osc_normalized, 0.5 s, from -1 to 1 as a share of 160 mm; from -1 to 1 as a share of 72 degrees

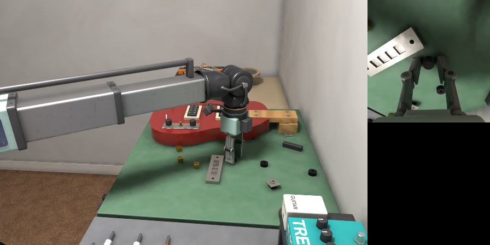R 496 -702 20, 0 0 -100, 86 -50 0, 31. Base. Camera -322 -708 526, 88 16 -44, 16 -99 -5

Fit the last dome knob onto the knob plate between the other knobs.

[-0.001, 0.000, 0.019, 0.000, 0.000, 0.000, 1.00, 0.000, 0.000, 0.000]
